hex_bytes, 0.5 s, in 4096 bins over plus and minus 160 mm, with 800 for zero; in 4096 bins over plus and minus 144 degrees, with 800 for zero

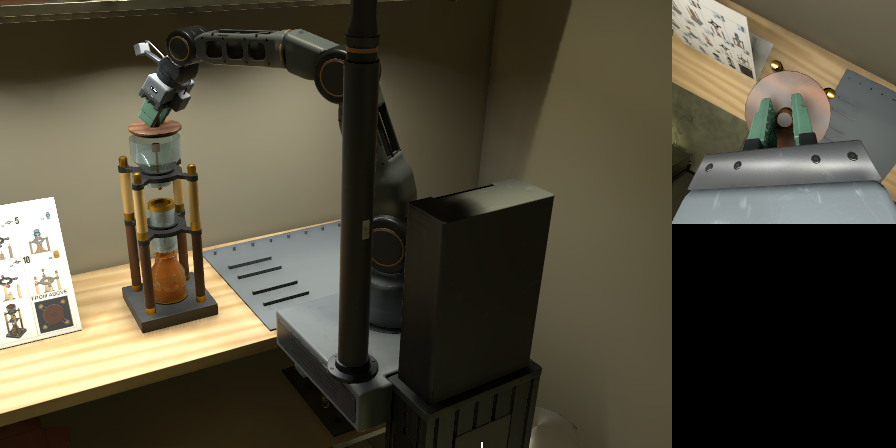R -377 419 1465, -52 82 24, 43 0 90, 21. Base. Camera 880, 1 41 91, 100 -2 0

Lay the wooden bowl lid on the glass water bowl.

7CC7F9853800800800FFF800800800
